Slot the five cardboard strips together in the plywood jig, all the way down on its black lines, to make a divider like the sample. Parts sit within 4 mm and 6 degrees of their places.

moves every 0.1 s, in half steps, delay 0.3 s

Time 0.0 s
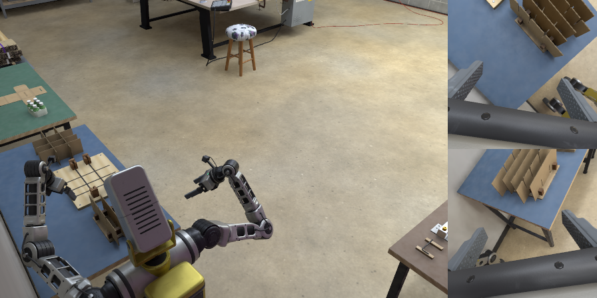C536 R463786571422561510523513596110e538811537 L339767540505592540596506472110e343769469

hold
B500500498
B501500494
B501500488
B502500482
B502500476
L502500501 B503500471
B503500465
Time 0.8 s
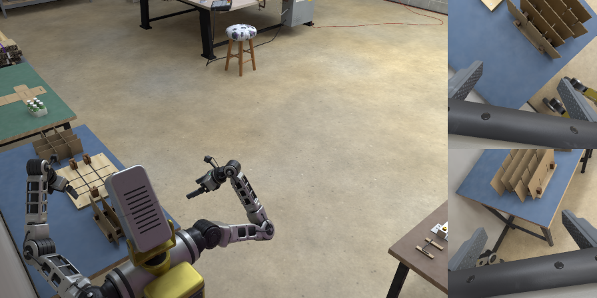C536 R467786570422561513527513595110e541811535 L341767545507592539595506469110e344769473

R503500500 B504500459
B505500454
B505500450
B505499445
L502500501 B506499440
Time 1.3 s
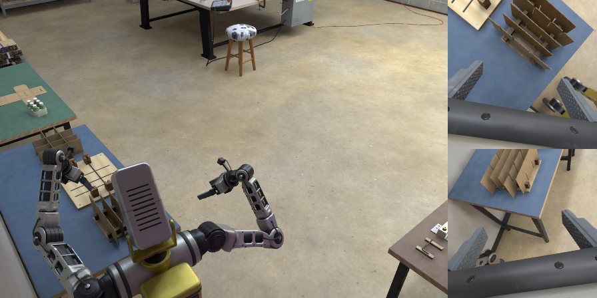C536 R483786568425561524540513591110e550811522 L355767561512592538589506456110e346769490

B506500436
B507500433
B507500430
B507499427
B507499424
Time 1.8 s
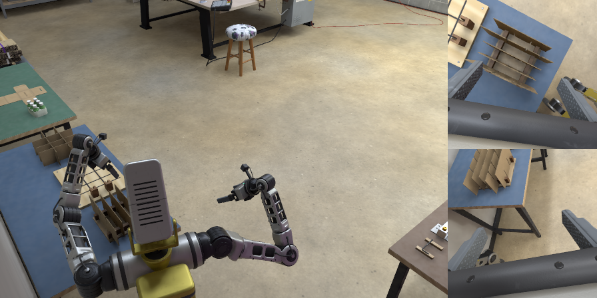C536 R508786560433561541560513579110e562811500 L381767584521592534576506436110e357769517

B508499422
B508500420
R500500500 L500500500 B508500418
B508499417
B508499417
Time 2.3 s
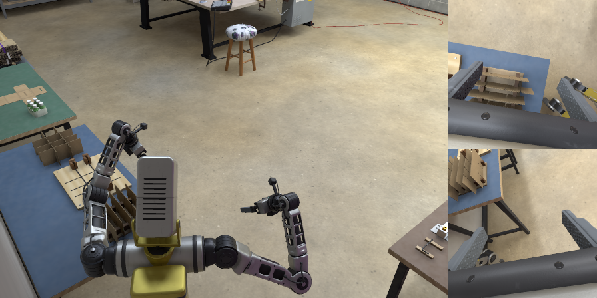C536 R535786543448561559581513557110e569811469 L421767602530592526554506416110e377769545

B508499417
B508500417
B508500418
B508499419
B508499421
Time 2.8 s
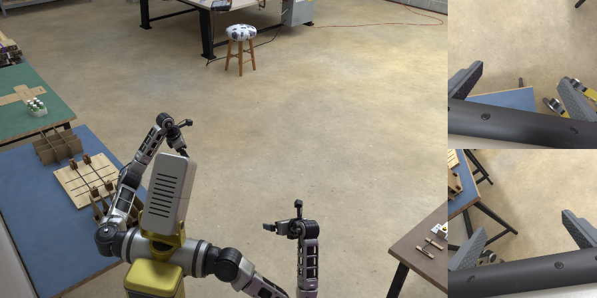C536 R557786515469561573595513529110e565811434 L468767608537592515525506403110e409769568

B507500423
B507500425
B507499428
B507499432
B506500435
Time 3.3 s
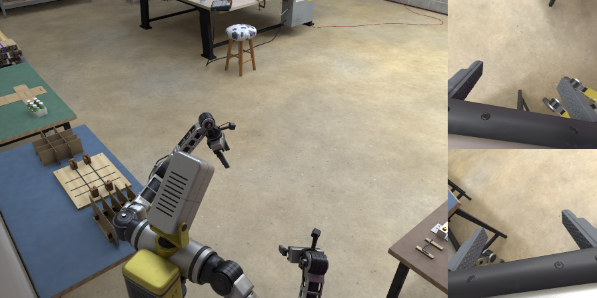C536 R568786484493561579599513499110e552811404 L511767599540592503494506400110e443769579

B506500439
B506500443
B505500447
B505500452
R499500502 L497498500 B504499457
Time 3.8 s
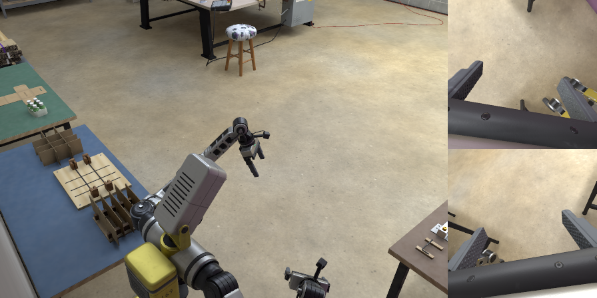C536 R570786457512561578596513474110e535811384 L544767583539592494470506405110e472769580

B504499463
B503500468
L499500502 B502500474
B502500479
B502500485
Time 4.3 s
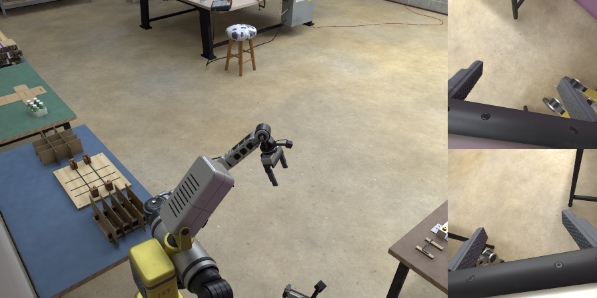C536 R569786440525561575590513459110e522811373 L562767568538592488455506411110e491768577

R502500501 B501500491
L499500502
B503500503
B508500508
B513500512
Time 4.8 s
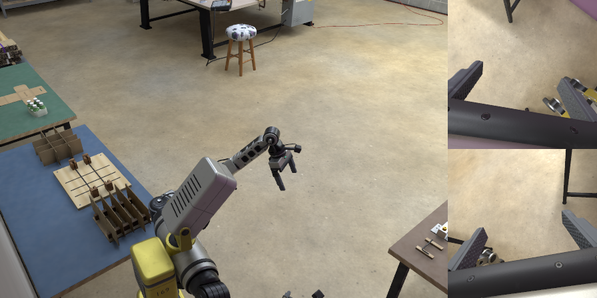C536 R567786435528561574588513455110e517811370 L567767563537592486451506413110e497769576

B518501517
B522501522
R500500503 L500502503 B527501527
B532501531
B536501535
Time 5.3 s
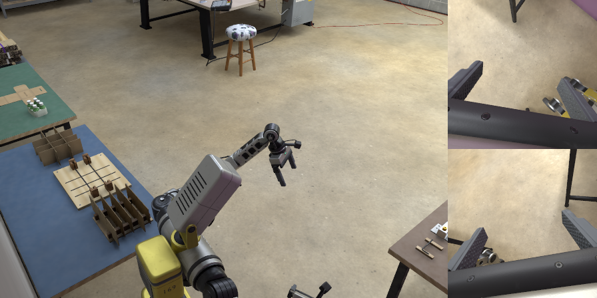C536 R576786445524561575591513460110e530811378 L568767574538592488456507411110e498769582

B540501540
R500500503 L499500502 B545502544
B549502547
B552502551
B555503555
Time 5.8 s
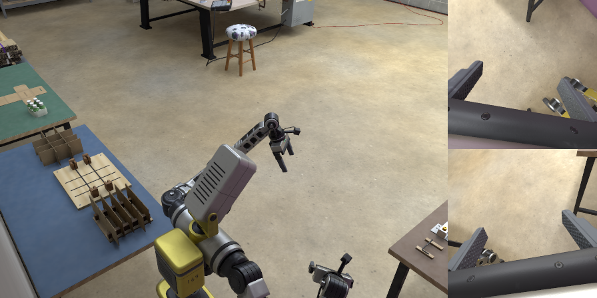C536 R596786475513561578595513473110e561811401 L570767600539592493469507405110e499769599

B558503558
B561503560
B564504562
B566504565
B568504567
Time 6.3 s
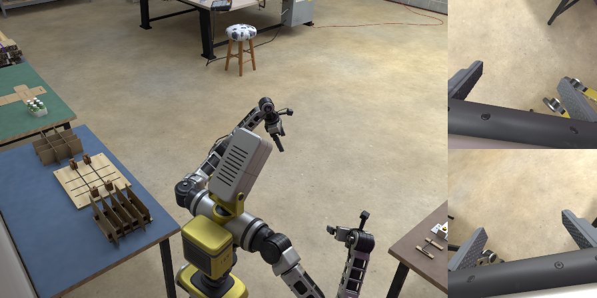C536 R619786524496561579599513495110e600810444 L566767641540592502490506401110e497769623

B570504568
B571505569
B571505571
B572505572
L497500500 B573505572
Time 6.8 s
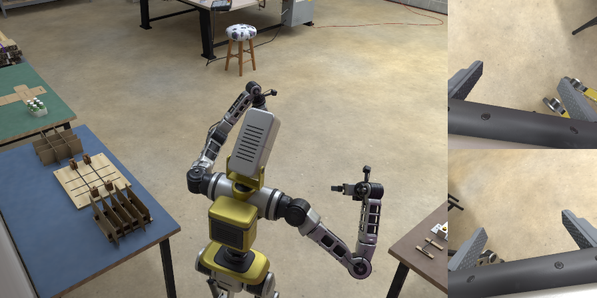C536 R631786587476561575597514520110e634810505 L551767687538592512516506402110e488769652

B573505571
R499500502 B572505570
B571504570
B570504569
B568504568
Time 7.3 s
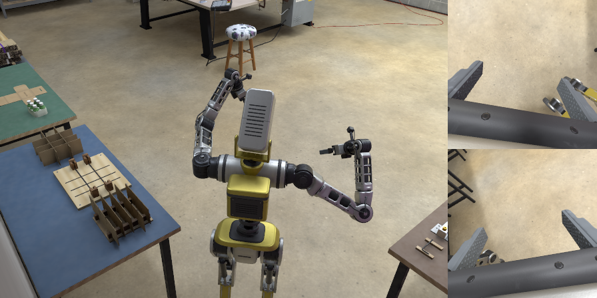C536 R626786656456561565588514546110e650810578 L520767730533592522543506410110e470769679

B566504566
B565504564
B563504561
L500500500 B560503558
B556503556
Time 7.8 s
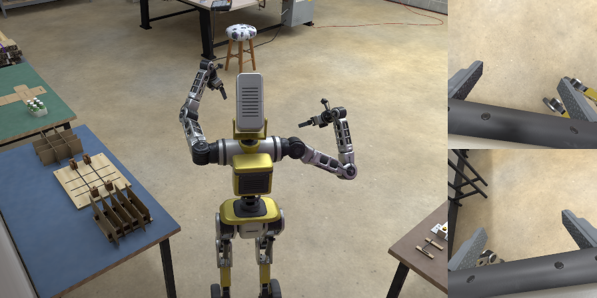C536 R603786717440561552573513568110e648810647 L483767760526592530565506424110e447769698

B553503553
B550502549
L500500500 B546502545
B542502541
R503498497 B538501537
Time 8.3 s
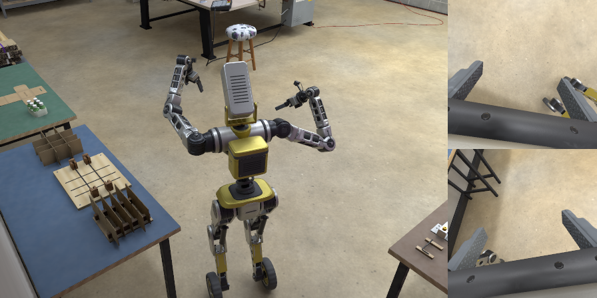C536 R574786761431562538557513581110e632810702 L447767777519592535579506439110e425769709

B534501533
B529501529
B524500524
L501498498 B519500520
B515500515
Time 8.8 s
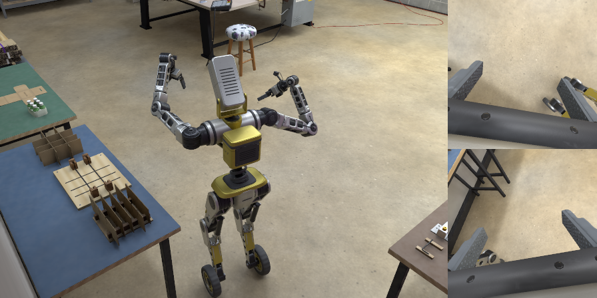C536 R550786785426561528545513588110e616810736 L422767785514592537587506451110e410769714

R501500498 L503500500 B510500510
B505500504
B501500502
B500500505
B501500511
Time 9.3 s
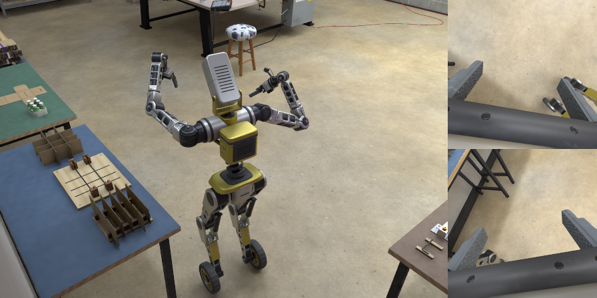C536 R541786793425561524540513591110e609811747 L413767786513592538589506455110e404769715

L499500502 B503500517
B504500523
L498500499 B504500528
B504500533
L498500499 B504500538
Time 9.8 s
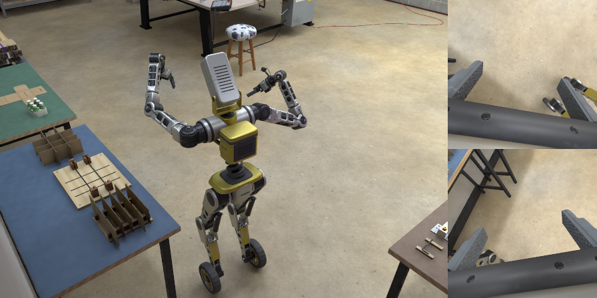C536 R535786796424561521536513592110e605811753 L407767782510592538591506460110e402769711

B505500543
R497500500 B506500548
B507501553
B507501557
L498500499 B507500560
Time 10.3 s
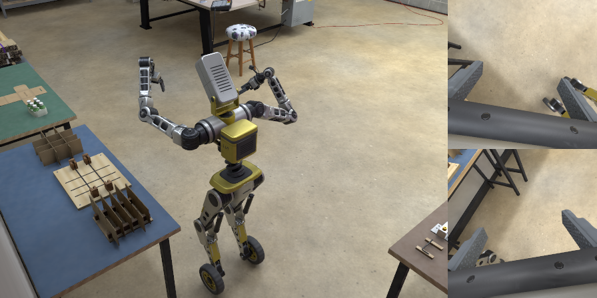C536 R515786801421561508521513597110e591811769 L391767767504592540597506475110e397769696

B507500564
B508501568
B509501571
B509500573
L500500500 B509500576
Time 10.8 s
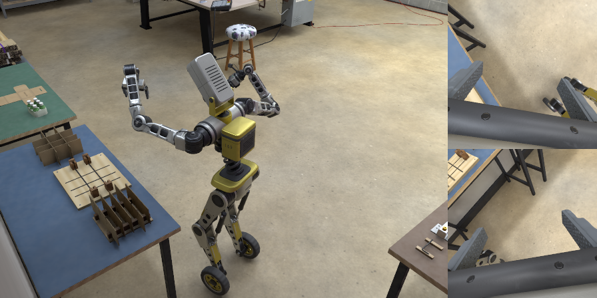C536 R483786802422561489497513599110e564810789 L370767740495592540600506498110e393769672

L501500498 B509501578
B510501580
B510501582
B510501583
B510501583
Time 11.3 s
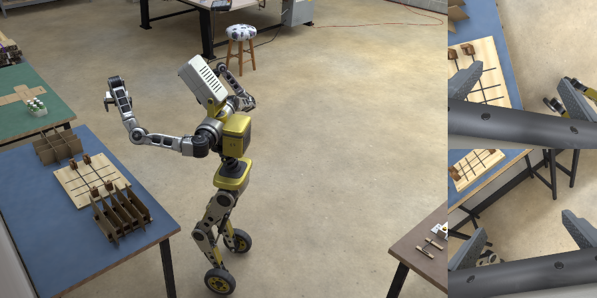C536 R444786793428561467468513594110e526810805 L355767700483592536596506528110e397769642

B510500583
B510500584
R500500500 B510501583
B510501582
B510501581
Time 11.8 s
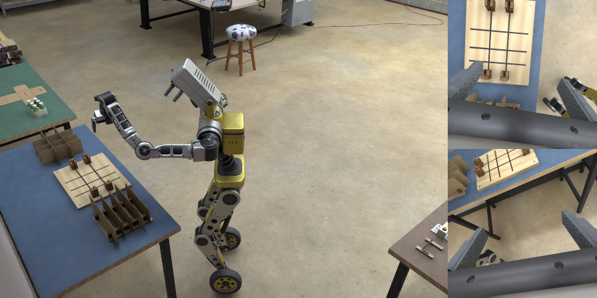C536 R407786771443561446440513579110e481810808 L353767654473592529582506557110e411769613

B510501580
B509501578
B509500576
B509500573
B509501570
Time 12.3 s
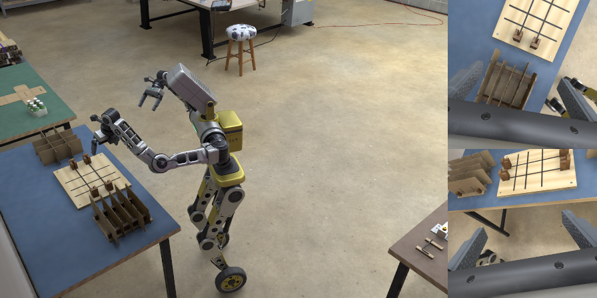C536 R380786739463561431418513556110e438810798 L365767611465592519560506580110e433769590

B508501566
L500500500 B507500563
B507500560
R500500503 B507500556
B506501551
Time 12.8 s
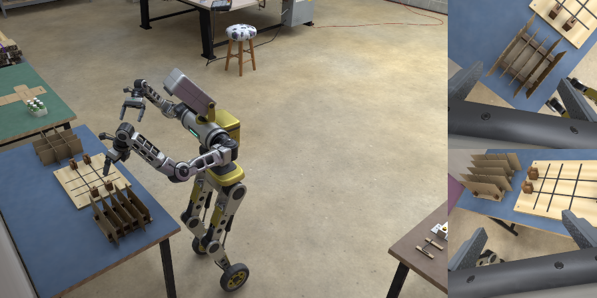C536 R366786706482562423406513532110e406810779 L385767579461592509537506593110e456769577

B506501546
B505500541
L499500502 B504500537
B504500532
B503500526
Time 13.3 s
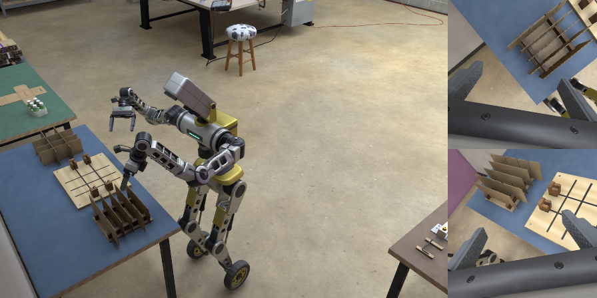C536 R362786681497561421402513514110e387810760 L404767560460592502518506598110e475769572

R499500502 B502500521
L499500502 B502500516
R500500503 L499500502 B502500510
L497500500
hold
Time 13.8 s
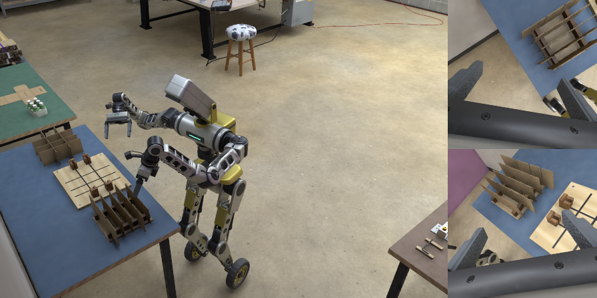C536 R361786669505561421401513504110e379811749 L415767553460592498509506599110e484769571

hold
hold
hold
R500504500 L500504500
R500514500e500514500 L500514500e500514500
